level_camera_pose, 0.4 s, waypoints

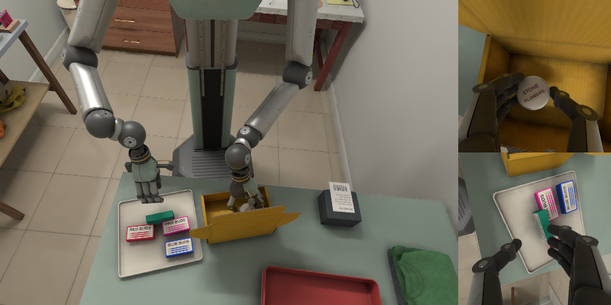R -197 819 354, 17 93 -32, -4 -31 -95, 43, tips 0 -31 145, 23 29 147, 0 29 147, -23 30 147. L 114 890 321, 21 89 -41, -96 12 -25, 51, tips 0 33 145, 23 -25 146, 0 -36 147, -23 -32 147. Base. Camera 942, 5 84 53, 100 -6 0
R451705339517593468496469405043t500500500i500500500m500500500r500500500 L529722330521589459404512475051t500500500i500500500m500500500r500500500 B500500500

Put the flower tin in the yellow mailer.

R451710327513597480520478405042i500499500m500499500 L529728330520589458403511476036t500489498m500512498r500505500
